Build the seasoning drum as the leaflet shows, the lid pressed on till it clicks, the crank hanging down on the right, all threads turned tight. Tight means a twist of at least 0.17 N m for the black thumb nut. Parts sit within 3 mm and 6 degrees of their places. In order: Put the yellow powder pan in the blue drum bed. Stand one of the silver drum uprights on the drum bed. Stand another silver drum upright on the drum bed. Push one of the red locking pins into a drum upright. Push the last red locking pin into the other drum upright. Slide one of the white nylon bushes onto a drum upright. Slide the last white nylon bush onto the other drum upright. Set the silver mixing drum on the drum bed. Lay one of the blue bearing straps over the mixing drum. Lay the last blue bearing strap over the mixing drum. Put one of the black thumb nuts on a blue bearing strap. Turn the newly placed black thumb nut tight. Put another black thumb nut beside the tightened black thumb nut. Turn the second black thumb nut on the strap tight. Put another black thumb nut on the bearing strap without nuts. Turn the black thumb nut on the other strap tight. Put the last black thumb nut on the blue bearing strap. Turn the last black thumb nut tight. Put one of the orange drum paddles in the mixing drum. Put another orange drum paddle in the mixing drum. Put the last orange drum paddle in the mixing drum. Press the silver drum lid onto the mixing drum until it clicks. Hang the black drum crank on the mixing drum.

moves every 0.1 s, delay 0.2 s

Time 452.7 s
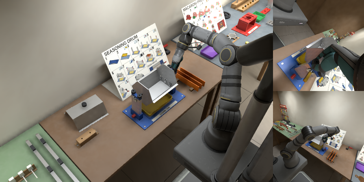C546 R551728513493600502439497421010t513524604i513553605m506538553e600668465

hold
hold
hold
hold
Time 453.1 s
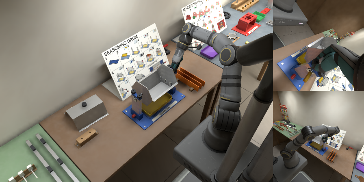C546 R551728513493600502439497421010t513524604i513553605m506538553e600668465

hold
hold
hold
hold
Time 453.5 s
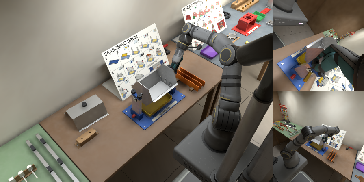C546 R551728513493600502439497421010t513524604i513553605m506538553e600668465

hold
hold
hold
hold
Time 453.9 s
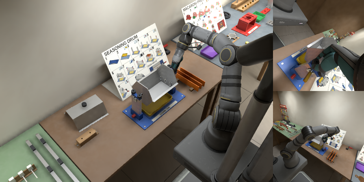C546 R551728513493600502439497421010t513524604i513553605m506538553e600668465

hold
hold
R499501501498508495500
R499501501497519492500
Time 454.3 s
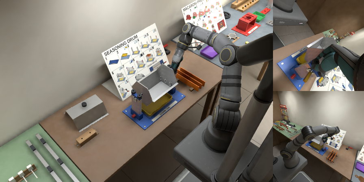C546 R551728513493600502439497421010t513524604i513553605m506538553e600668465

R498500501497539492500
R499500501498556495500
R500500501499569498500
R500500500500576500500
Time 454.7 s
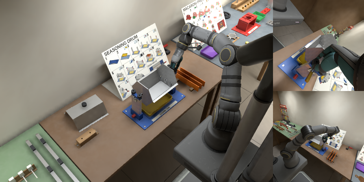C546 R551728513499600501428500431010t512524604i513553605m506538553e600667463

R500501501500578500500
R501501500500579500500
R501501501500578500500
R502501500501576500500
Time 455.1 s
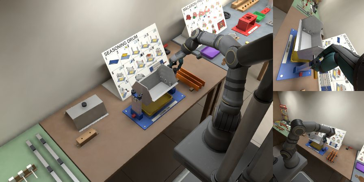C546 R551728513501600500400501499010t512523604i513553605m506538553e599656446

R501501500501568500500
R500500500502560500500
R499500500502553501500e484499476
R498500500502550500500
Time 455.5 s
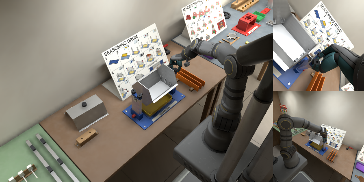C546 R552728513502600499430502572010t511524604i513553605m506538553e591650428

R499501500501550500500
R499502500500550499500e491501505
R499502500500548499500e518502528
R500499501502543499500t505514496i502487496
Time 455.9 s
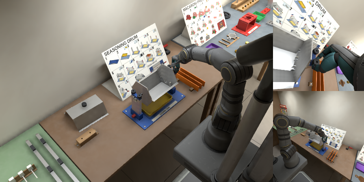C546 R552728513500600499479501598009t511524604i513553605m506538553e587650421

R500498502503539499500
R500498503504536499500
R500499503502537499500
R500499503501548499500e502519556
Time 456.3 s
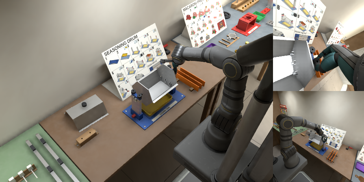C546 R552728512500600498526502597009t513525604i513554605m506538553e592651430

R500500502500560499500
R499500502500571499500
R499500501500576498500e472537559
R500501500500578498500e465535547
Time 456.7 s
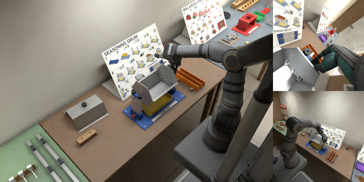C546 R551728513499600499567501574009t513524604i513554605m506538553e594655446

R500501499500579498500e460532533
R500501499500579498500e458528522
R499500500500577498500e461525515
R499499501500567499500e469521511
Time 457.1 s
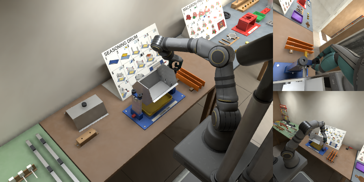C546 R552728513499600500600501503009t513525604i513554605m506538553e585666461

R499499501500554499500e475516505
R499499501500535500500
hold
R500499501500508501500
